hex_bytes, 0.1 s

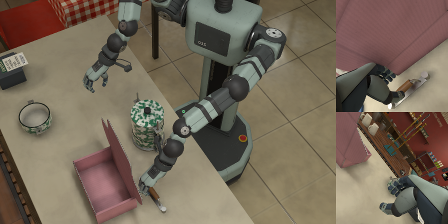R -238 1366 1062, -2 100 0, -85 -2 -52, 35, tips 12 15 104, 18 63 105, 3 63 105, -11 64 102. L -39 1497 723, 1 100 1, 76 -1 64, 37, tips 13 -15 104, 18 -64 106, 3 -64 105, -10 -65 102. Base. Camera 1574, 1 82 57, 100 -2 0

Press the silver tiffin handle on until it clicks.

8008008008008008009028008008008008008008008008008008008008008008008008008008A2800800800800800800800800800800800800800800800
